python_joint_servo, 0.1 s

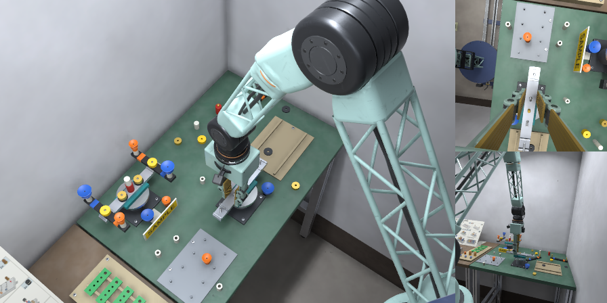R joints 7 31 126 -1 23 83, 626 -76 109, 0 -1 -100, 100 1 0, 31. Torso joints 151. Base. Camera 240 432 1312, 34 -43 -84, -80 -60 -1
arm.servo_j([0.124, 0.543, 2.193, -0.017, 0.405, 1.455])
arm.gripper.move(0.031)
torso.move(0.151)
base.move(0.000, 0.000, 0.000)

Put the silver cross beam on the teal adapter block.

arm.servo_j([0.123, 0.543, 2.193, -0.020, 0.405, 1.459])
arm.gripper.move(0.044)
